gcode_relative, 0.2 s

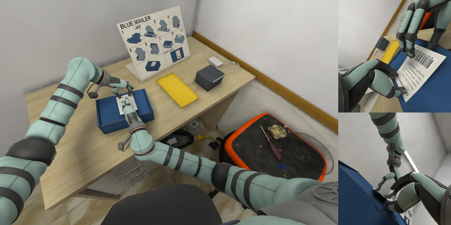R 519 73 102, 82 16 -56, 54 11 83, 31, tips 13 14 104, 17 58 105, 4 58 105. L 605 87 89, 11 1 -99, -18 98 -1, 31, tips 14 -18 105, 18 -61 105, 3 -61 105. Base. Head -12 47. Camera 147 -16 572, 55 -14 -82, -20 -98 3

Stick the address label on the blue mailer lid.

T1 G91 G1 X0.0 Y0.0 Z0.0 A0.0 B0.0 C0.0 S36.3
T1 M100 (thumb) -0.5 0.3 0.9
T2 G91 G1 X0.0 Y0.0 Z0.0 A0.0 B0.0 C0.0 S32.4
T2 M100 (index) -0.4 -1.0 0.4
